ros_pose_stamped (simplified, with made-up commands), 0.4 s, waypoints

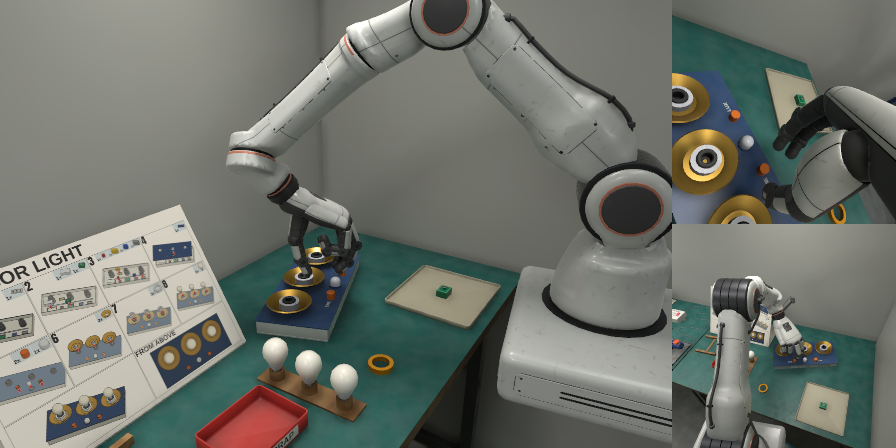R 577 -77 115, -1 0 -100, -71 -70 1, 46, tips 21 33 176, 34 100 178, 9 100 177, -14 57 94, -30 55 84. Base. Camera 151 775 594, 39 -84 -37, -91 -41 -1
pose: {position: {x: 0.5765, y: -0.0771, z: 0.1152}, orientation: {x: 0.923, y: -0.386, z: -0.003, w: 0.001}}
gripper: {position: 0.0461}
thumb: {thumb_x: 0.0213, thumb_y: 0.0329, thumb_z: 0.1764}
index: {index_x: 0.0336, index_y: 0.1004, index_z: 0.1781}
middle: {middle_x: 0.0091, middle_y: 0.1002, middle_z: 0.1775}
ring: {ring_x: -0.0139, ring_y: 0.0573, ring_z: 0.0936}
little: {little_x: -0.0299, little_y: 0.0554, little_z: 0.0842}
base: {forward: 0.0000, left: 0.0000, turn_left: 0.000}

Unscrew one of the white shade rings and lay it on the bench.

pose: {position: {x: 0.6626, y: -0.2151, z: 0.1107}, orientation: {x: 0.832, y: -0.555, z: -0.002, w: 0.000}}
gripper: {position: 0.0457}
thumb: {thumb_x: 0.0215, thumb_y: 0.0325, thumb_z: 0.1761}
index: {index_x: 0.0335, index_y: 0.1005, index_z: 0.1781}
middle: {middle_x: 0.0091, middle_y: 0.1000, middle_z: 0.1774}
ring: {ring_x: -0.0140, ring_y: 0.0573, ring_z: 0.0937}
little: {little_x: -0.0295, little_y: 0.0554, little_z: 0.0847}
base: {forward: -0.0001, left: -0.0001, turn_left: 0.000}
